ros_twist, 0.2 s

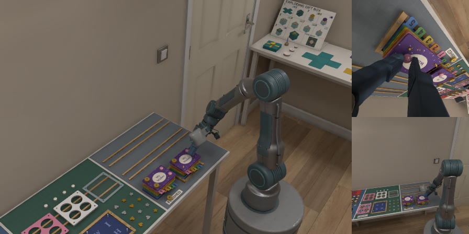R 391 -103 893, 33 34 -88, -12 94 31, 15. Base. Camera 90 1227 2148, 22 -76 -61, -95 -31 4

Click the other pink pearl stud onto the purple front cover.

twist: {linear: {x: -0.025, y: 0.003, z: -0.001}, angular: {x: 0.02, y: -0.01, z: 0.00}}
gripper: {position: 0.014}
cmd_vel: {linear: {x: 0.000, y: 0.000}, angular: {z: 0.00}}
